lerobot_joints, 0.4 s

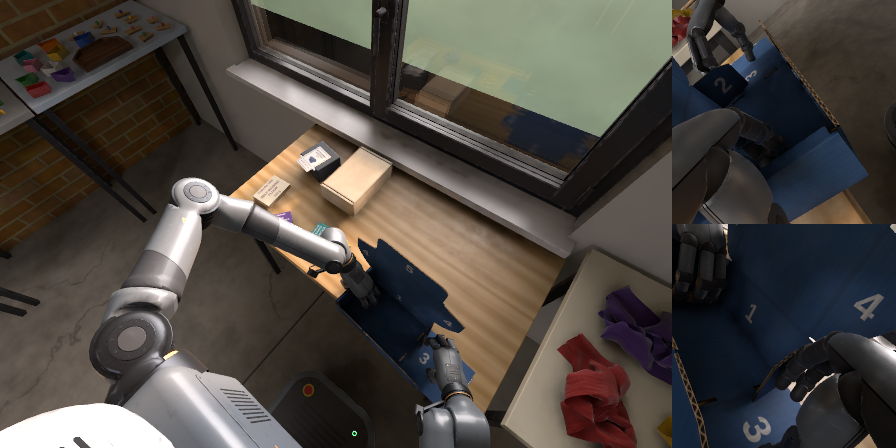R joints -17 40 -24 123 33 -37 4, 442 -169 766, 14 25 -96, 86 45 24, 52, tips 17 12 123, 27 81 125, 6 81 124, -16 81 121. L joints 69 57 -99 104 108 -30 -52, 465 96 751, 0 5 -100, 8 100 5, 63, tips 17 -6 123, 27 -86 125, 6 -85 124, -16 -88 121. Torso joints 651. Base. Camera 234 -92 1672, 37 37 -85, 62 -78 -7
{"right_j1.pos": -17.0, "right_j2.pos": 39.9, "right_j3.pos": -24.2, "right_j4.pos": 122.6, "right_j5.pos": 32.8, "right_j6.pos": -36.6, "right_j7.pos": 3.9, "right_grip.pos": 54, "right_thumb_x.pos": 16.9, "right_thumb_y.pos": 12.4, "right_thumb_z.pos": 123.4, "right_index_x.pos": 26.7, "right_index_y.pos": 81.5, "right_index_z.pos": 124.6, "right_middle_x.pos": 5.6, "right_middle_y.pos": 80.7, "right_middle_z.pos": 124.3, "right_ring_x.pos": -15.6, "right_ring_y.pos": 80.9, "right_ring_z.pos": 120.8, "left_j1.pos": 69.4, "left_j2.pos": 56.5, "left_j3.pos": -99.5, "left_j4.pos": 104.3, "left_j5.pos": 107.6, "left_j6.pos": -30.1, "left_j7.pos": -52.2, "left_grip.pos": 66, "left_thumb_x.pos": 17.0, "left_thumb_y.pos": -5.7, "left_thumb_z.pos": 123.4, "left_index_x.pos": 27.1, "left_index_y.pos": -85.9, "left_index_z.pos": 125.0, "left_middle_x.pos": 5.6, "left_middle_y.pos": -85.2, "left_middle_z.pos": 124.3, "left_ring_x.pos": -16.3, "left_ring_y.pos": -88.1, "left_ring_z.pos": 121.0, "t1.pos": 650.9, "forward.pos": 0.0, "left.pos": 0.0, "turn_left.pos": 0.0}

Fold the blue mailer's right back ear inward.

{"right_j1.pos": -19.1, "right_j2.pos": 22.1, "right_j3.pos": -30.2, "right_j4.pos": 123.8, "right_j5.pos": 0.6, "right_j6.pos": -51.5, "right_j7.pos": 15.7, "right_grip.pos": 54, "right_thumb_x.pos": 17.0, "right_thumb_y.pos": 12.2, "right_thumb_z.pos": 123.4, "right_index_x.pos": 26.8, "right_index_y.pos": 79.9, "right_index_z.pos": 124.6, "right_middle_x.pos": 5.6, "right_middle_y.pos": 80.8, "right_middle_z.pos": 124.2, "right_ring_x.pos": -15.8, "right_ring_y.pos": 81.0, "right_ring_z.pos": 120.8, "left_j1.pos": 69.9, "left_j2.pos": 54.6, "left_j3.pos": -101.6, "left_j4.pos": 102.8, "left_j5.pos": 105.1, "left_j6.pos": -29.5, "left_j7.pos": -49.6, "left_grip.pos": 73, "left_thumb_x.pos": 17.2, "left_thumb_y.pos": -6.1, "left_thumb_z.pos": 123.2, "left_index_x.pos": 27.1, "left_index_y.pos": -90.9, "left_index_z.pos": 125.0, "left_middle_x.pos": 5.6, "left_middle_y.pos": -94.7, "left_middle_z.pos": 125.2, "left_ring_x.pos": -16.1, "left_ring_y.pos": -87.8, "left_ring_z.pos": 120.8, "t1.pos": 650.0, "forward.pos": 0.0, "left.pos": 0.0, "turn_left.pos": 0.0}
